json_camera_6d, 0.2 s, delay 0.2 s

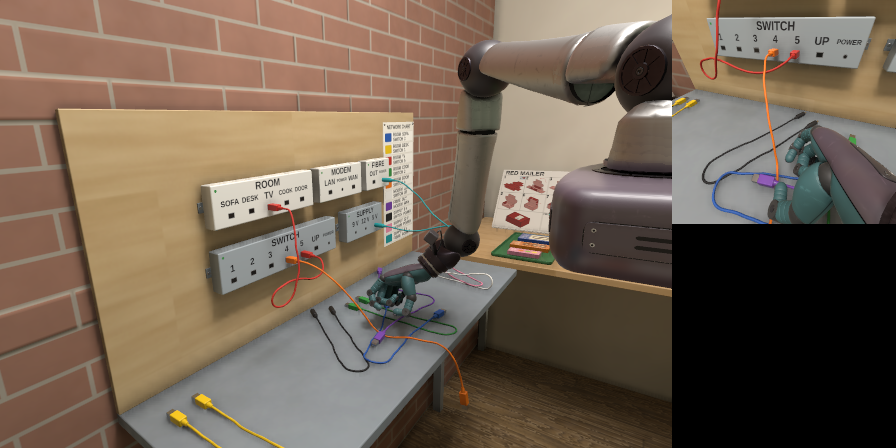R 111 202 862, -33 91 -25, -81 -13 57, 16, tips 17 25 106, 17 69 107, 6 43 74, -10 40 66, -21 39 60. Base. Camera 1278, -4 -97 -24
{"arm": {"position": [0.111, 0.202, 0.862], "rotation": [-0.490, -0.391, -0.779, -0.808, -0.131, 0.574], "gripper": 0.016, "thumb": [0.017, 0.025, 0.106], "index": [0.017, 0.069, 0.107], "middle": [0.006, 0.043, 0.074], "ring": [-0.010, 0.040, 0.066], "little": [-0.021, 0.039, 0.060]}, "base": [0.000, 0.000, 0.000]}

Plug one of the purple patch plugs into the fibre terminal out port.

{"arm": {"position": [0.113, 0.213, 0.858], "rotation": [-0.469, -0.362, -0.806, -0.842, -0.093, 0.531], "gripper": 0.016, "thumb": [0.016, 0.025, 0.106], "index": [0.017, 0.069, 0.107], "middle": [0.006, 0.043, 0.074], "ring": [-0.010, 0.040, 0.066], "little": [-0.021, 0.039, 0.059]}, "base": [0.000, 0.000, 0.000]}
